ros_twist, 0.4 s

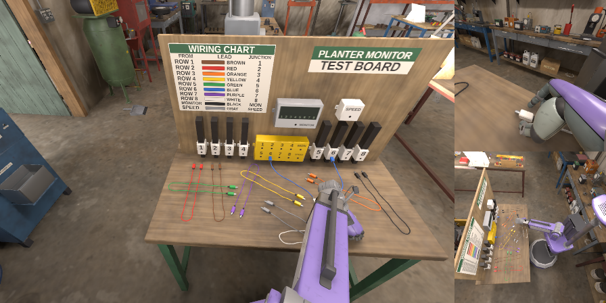R 327 -444 881, -1 -53 -85, -100 4 -2, 14, tips 15 25 122, 15 71 123, 7 36 87, -8 31 79, -18 32 70. Base. Camera 37 154 1692, 73 -14 -67, -19 -98 0

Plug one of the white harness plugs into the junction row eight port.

twist: {linear: {x: 0.000, y: -0.003, z: -0.013}, angular: {x: 0.00, y: 0.00, z: 0.00}}
gripper: {position: 0.004}
thumb: {thumb_x: 0.000, thumb_y: 0.017, thumb_z: 0.000}
index: {index_x: 0.003, index_y: -0.021, index_z: -0.003}
middle: {middle_x: 0.000, middle_y: 0.000, middle_z: 0.000}
ring: {ring_x: 0.000, ring_y: 0.000, ring_z: 0.000}
little: {little_x: 0.000, little_y: 0.000, little_z: 0.000}
cmd_vel: {linear: {x: 0.000, y: 0.000}, angular: {z: 0.000}}
